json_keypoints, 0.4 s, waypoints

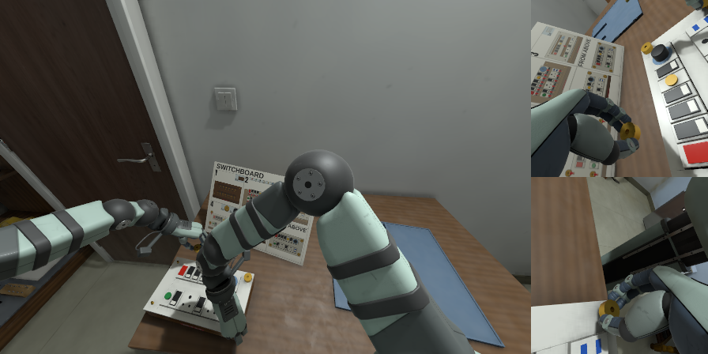R 299 14 853, 9 9 -99, -96 -27 -11, 17, tips 13 24 104, 20 54 105, 5 54 105, -9 36 47. L 523 109 886, 0 0 -100, -1 100 0, 17, tips 12 -25 104, 20 -54 105, 5 -54 105, -9 -36 47. Base. Camera 139 -21 1413, 78 -21 -59, -26 -97 0
{"right": {"points": [288.4, 2.5, 972.1, 316.8, 18.8, 855.2, 281.3, 8.8, 851.0], "thumb": [13.0, 24.2, 104.0], "index": [20.0, 53.9, 105.2], "middle": [5.1, 53.8, 105.4], "ring": [-8.6, 36.2, 46.7]}, "left": {"points": [522.5, 109.6, 1006.3, 522.5, 127.6, 886.3, 522.9, 90.9, 886.4], "thumb": [11.7, -24.6, 103.9], "index": [19.8, -54.2, 105.5], "middle": [5.3, -53.6, 105.1], "ring": [-8.9, -35.9, 47.0]}, "base": [0.0, 0.0, 0.000]}

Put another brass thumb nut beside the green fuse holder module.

{"right": {"points": [296.2, 9.4, 970.7, 312.1, 18.3, 851.6, 290.7, 12.2, 850.4], "thumb": [14.3, 39.2, 99.1], "index": [18.7, 46.1, 102.9], "middle": [5.5, 46.1, 102.0], "ring": [-8.5, 35.6, 47.1]}, "left": {"points": [522.8, 109.7, 1006.3, 522.9, 120.3, 886.3, 523.1, 98.3, 886.3], "thumb": [13.3, -40.4, 99.0], "index": [19.0, -45.8, 102.4], "middle": [4.9, -46.5, 102.0]}}
